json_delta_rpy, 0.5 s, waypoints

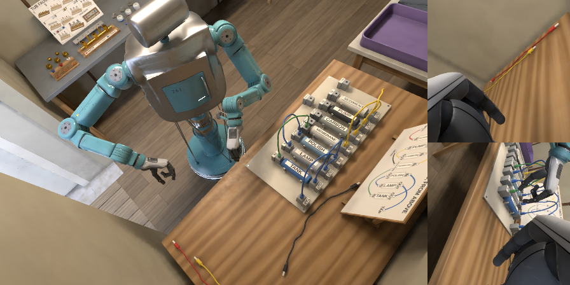R 470 -221 193, 53 -1 -85, 0 100 0, 18, tips 15 24 124, 15 70 125, 7 43 74. L 481 100 173, 33 6 -94, -82 52 -25, 17, tips 15 -24 124, 16 -69 125, 6 -43 74. Base. Camera 936 31 1147, -50 -1 -87, 33 92 -20

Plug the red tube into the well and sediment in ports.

{"right": {"position": {"x": -0.3, "y": 0.8, "z": -0.4}, "rotation": {"roll": -0.1, "pitch": 0.0, "yaw": 0.0}, "thumb": {"thumb_x": 0.1, "thumb_y": -0.3, "thumb_z": 0.1}, "index": {"index_x": -0.1, "index_y": -0.2, "index_z": 0.0}, "middle": {"middle_x": -0.1, "middle_y": 0.5, "middle_z": -0.1}}, "left": {"position": {"x": 0.5, "y": 1.2, "z": 0.0}, "rotation": {"roll": 0.1, "pitch": -0.6, "yaw": -0.3}, "thumb": {"thumb_x": -0.1, "thumb_y": -0.1, "thumb_z": 0.0}, "index": {"index_x": -0.1, "index_y": 0.3, "index_z": 0.0}, "middle": {"middle_x": -0.1, "middle_y": -0.2, "middle_z": -0.6}}, "base": {"forward": 8.2, "left": -24.6, "turn_left": -5.0}}
